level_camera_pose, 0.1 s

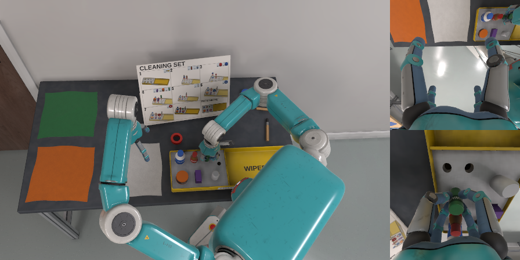R 156 1294 594, 0 100 0, -64 0 -77, 19, tips 0 -15 123, 18 0 123, 0 17 124, -15 0 123. L -132 945 463, 0 100 0, 66 0 75, 126, tips 0 73 123, 73 0 123, 0 -73 123, -73 0 123. Base. Camera 2167, 7 87 48, 100 -8 0
R539824399500600500436500423019t500500500i500500500m500500500r500500500 L467736366500600500566500575126t500500500i500500500m500500500r500500500 B500500500

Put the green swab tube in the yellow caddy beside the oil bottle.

R539825398500600500436500423005t500511495i485500493m503484492r513500494
